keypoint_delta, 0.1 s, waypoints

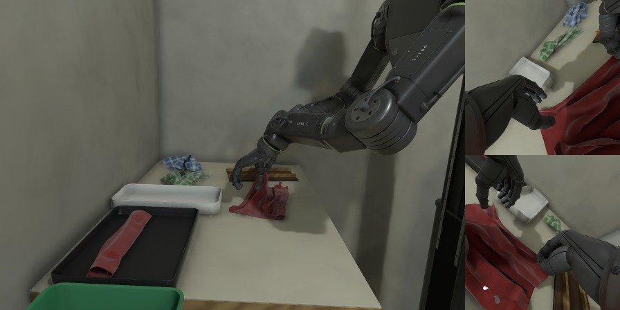R 112 301 1046, -6 100 -3, -100 -6 4, 0, tips 13 42 100, 17 48 104, 4 47 104, -10 44 102, -23 45 92. L 53 306 906, 1 100 3, 96 0 -28, 36, tips 12 -15 105, 18 -64 106, 3 -64 105, -11 -64 102, -23 -66 91. Base. Camera 373, 1 24 97, 100 -2 0

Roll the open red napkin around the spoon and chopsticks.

R498501501503500497503500497t501507496i499493498m500497499r500500500l500500500 L500500500495500501505500498t500495500i499505500m500504500r500504500l500505500 B500500500
